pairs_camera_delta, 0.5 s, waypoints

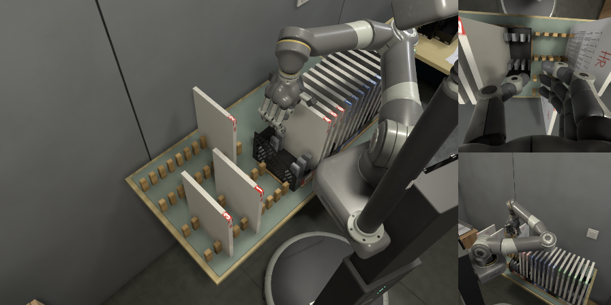R 164 -109 1175, -1 60 80, -74 53 -41, 21, tips 0 -23 175, 30 21 178, 0 21 178, -30 21 177. Base. Camera 1261, -2 -58 -82

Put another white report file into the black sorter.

position x=-140 y=+120 z=-81 rotation rx=-0.7 ry=-0.8 rz=+0.7 thumb thumb_x=+0 thumb_y=+0 thumb_z=+1 index index_x=+0 index_y=+0 index_z=+0 middle middle_x=+0 middle_y=+0 middle_z=+0 ring ring_x=+0 ring_y=+0 ring_z=+1 | base forward=+0 left=+0 turn_left=+0.0
